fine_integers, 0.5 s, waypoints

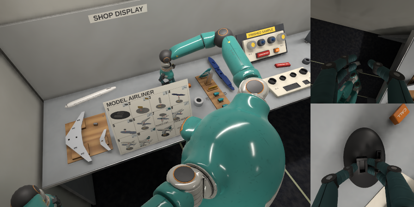R 486 -247 45, -6 -1 -100, -99 -10 6, 18, tips 0 -18 145, 12 17 146, -12 17 146. L 359 575 101, -5 2 -100, 94 -33 -6, 25, tips 0 22 145, 12 -21 147, -12 -21 147. Base. Camera -3 392 930, 41 -44 -80, -76 -65 -3
48574,-24684,4499,22972,-20718,-632,1800,0,-1772,14467,1152,1743,14629,-1151,1733,14629,35889,57512,10135,-25249,-17858,472,2545,0,2189,14537,1152,-2066,14667,-1151,-2066,14667,0,0,0

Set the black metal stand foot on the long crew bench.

48785,-24845,3882,22931,-20687,-532,315,0,1632,12561,1151,-1252,13130,-1152,-1262,13127,35842,57534,10140,-25253,-17860,468,2543,0,2163,14610,1152,-2098,14701,-1151,-2099,14701,5,0,0
